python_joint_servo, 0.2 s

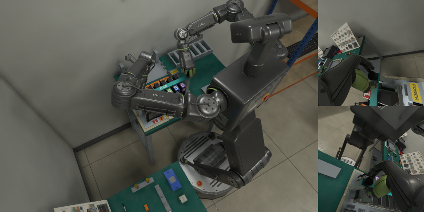R joints 98 17 -104 94 -45 77 87, 339 2 167, -1 0 -100, -94 35 1, 33, tips 14 22 125, 24 70 126, 6 71 126, -10 41 59, -22 41 54. L joints 109 49 -119 111 -91 108 -12, 402 320 162, 0 -1 -100, 34 -94 1, 34, tips 16 -22 125, 24 -71 126, 7 -70 125, -10 -40 61, -22 -40 54. Torso joints 464. Base. Camera -204 627 1136, 42 -32 -85, -63 -78 -2
right.servo_j([1.703, 0.299, -1.820, 1.637, -0.783, 1.340, 1.514])
right.gripper.move(0.033)
right.move_thumb(0.014, 0.022, 0.125)
right.move_index(0.024, 0.070, 0.126)
right.move_middle(0.006, 0.071, 0.126)
right.move_ring(-0.010, 0.041, 0.059)
right.move_little(-0.022, 0.041, 0.054)
left.servo_j([1.895, 0.847, -2.077, 1.933, -1.587, 1.879, -0.215])
left.gripper.move(0.034)
left.move_thumb(0.016, -0.022, 0.125)
left.move_index(0.024, -0.071, 0.126)
left.move_middle(0.007, -0.070, 0.125)
left.move_ring(-0.010, -0.040, 0.061)
left.move_little(-0.022, -0.040, 0.054)
torso.move(0.464)
base.move(0.000, 0.000, 0.000)

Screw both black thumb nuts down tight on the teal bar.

right.servo_j([1.690, 0.143, -1.800, 1.527, -0.843, 1.618, 1.163])
right.move_index(0.024, 0.070, 0.125)
right.move_middle(0.006, 0.071, 0.125)
right.move_ring(-0.010, 0.040, 0.064)
right.move_little(-0.021, 0.040, 0.057)
left.servo_j([1.892, 0.808, -2.098, 1.737, -1.324, 1.885, 0.103])
left.gripper.move(0.032)
left.move_thumb(0.015, -0.023, 0.125)
left.move_index(0.024, -0.072, 0.126)
left.move_middle(0.006, -0.070, 0.125)
left.move_ring(-0.010, -0.041, 0.063)
left.move_little(-0.022, -0.039, 0.058)
